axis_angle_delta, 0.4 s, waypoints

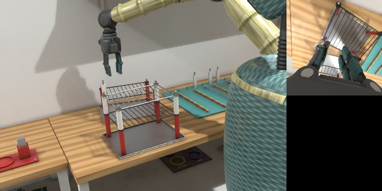R 829 103 243, 1 0 -100, -19 -98 -1, 39. Base. Camera -422 780 651, 78 -52 -36, -58 -81 -8

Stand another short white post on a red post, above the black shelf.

position: 0.6 -14.8 -2.8; rotation: -0.18 0.96 -0.22 0.1
base: 0.0 0.0 0.0
